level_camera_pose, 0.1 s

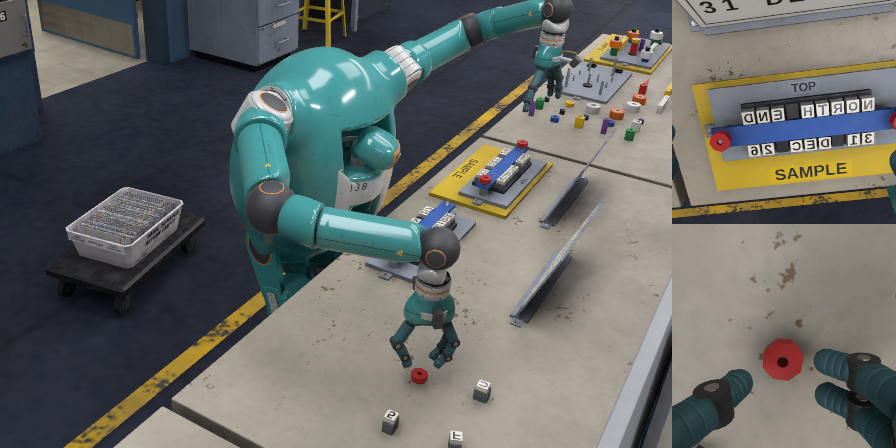R 195 902 1069, -1 100 0, 97 1 24, 37, tips 0 -28 145, 12 26 146, -12 27 146. L 563 706 1879, 0 100 0, -66 0 -75, 126, tips 0 75 145, 12 -74 147, -12 -74 147. Base. Camera 954, 2 51 86, 100 -4 0
R549725517499600500597501524037t500500500i500500500m500500500 L641676720500600500434500425126t500500500i500500500m500500500 B500500500

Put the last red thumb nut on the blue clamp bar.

R549729517499600500599501510038m500499500 L641677720
